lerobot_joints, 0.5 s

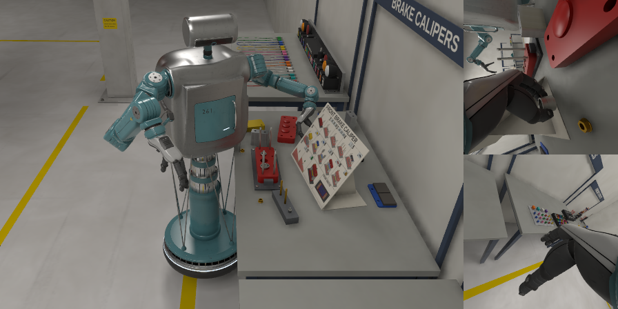R joints 73 47 -23 85 58 -97 4, 583 -387 317, 0 0 -100, 98 18 0, 96, tips 15 -12 123, 21 106 124, 4 106 125. L joints -49 31 53 113 112 -72 -142, 240 456 59, 70 2 -71, -2 100 1, 28, tips 16 -24 125, 24 -66 126, 7 -67 125. Torso joints 298. Base. Camera 1601 -780 1074, -73 43 -53, 50 87 1
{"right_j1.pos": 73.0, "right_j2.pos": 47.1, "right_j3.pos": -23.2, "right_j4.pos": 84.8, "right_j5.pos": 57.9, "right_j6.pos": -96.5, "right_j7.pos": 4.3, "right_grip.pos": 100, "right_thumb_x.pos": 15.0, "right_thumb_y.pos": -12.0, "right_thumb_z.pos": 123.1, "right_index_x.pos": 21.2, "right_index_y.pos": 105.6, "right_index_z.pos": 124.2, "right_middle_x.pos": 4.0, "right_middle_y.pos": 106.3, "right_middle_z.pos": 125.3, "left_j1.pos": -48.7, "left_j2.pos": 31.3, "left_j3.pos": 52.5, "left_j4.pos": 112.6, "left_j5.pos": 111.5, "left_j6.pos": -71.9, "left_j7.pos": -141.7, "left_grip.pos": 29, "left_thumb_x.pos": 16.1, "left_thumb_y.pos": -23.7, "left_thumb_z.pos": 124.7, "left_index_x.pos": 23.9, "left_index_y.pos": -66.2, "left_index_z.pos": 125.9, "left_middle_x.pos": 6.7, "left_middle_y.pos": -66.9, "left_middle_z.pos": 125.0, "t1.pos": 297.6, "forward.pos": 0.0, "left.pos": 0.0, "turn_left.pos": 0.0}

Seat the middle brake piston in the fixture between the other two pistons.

{"right_j1.pos": 73.0, "right_j2.pos": 47.1, "right_j3.pos": -23.2, "right_j4.pos": 84.8, "right_j5.pos": 57.9, "right_j6.pos": -96.5, "right_j7.pos": 4.3, "right_grip.pos": 100, "right_thumb_x.pos": 15.0, "right_thumb_y.pos": -12.0, "right_thumb_z.pos": 123.1, "right_index_x.pos": 21.2, "right_index_y.pos": 105.6, "right_index_z.pos": 124.3, "right_middle_x.pos": 4.0, "right_middle_y.pos": 106.3, "right_middle_z.pos": 125.3, "left_j1.pos": -49.0, "left_j2.pos": 28.4, "left_j3.pos": 50.8, "left_j4.pos": 112.6, "left_j5.pos": 110.8, "left_j6.pos": -72.5, "left_j7.pos": -144.7, "left_grip.pos": 13, "left_thumb_x.pos": 16.6, "left_thumb_y.pos": -36.6, "left_thumb_z.pos": 121.7, "left_index_x.pos": 22.6, "left_index_y.pos": -57.4, "left_index_z.pos": 123.7, "left_middle_x.pos": 6.4, "left_middle_y.pos": -62.8, "left_middle_z.pos": 123.6, "t1.pos": 297.7, "forward.pos": -0.3, "left.pos": -0.1, "turn_left.pos": 0.0}
